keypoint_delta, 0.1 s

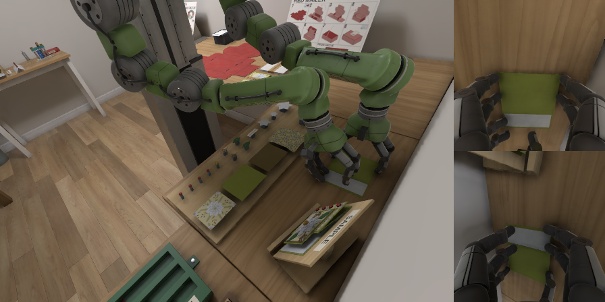R 203 481 378, 29 91 -29, -70 40 59, 44, tips 18 -30 146, 18 30 146, -18 35 148, -18 -30 146. L 286 495 441, 0 100 0, 76 0 -65, 98, tips 18 57 147, 18 -58 147, -18 -57 146, -18 56 147. Base. Camera 1312, -12 67 73, 98 18 0

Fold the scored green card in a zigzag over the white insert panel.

R494500495518498514517502524t500499500i500500500m500509501r500500500 L500500500497501503503500497t500500500i500500500m500500500r500500500 B500500500
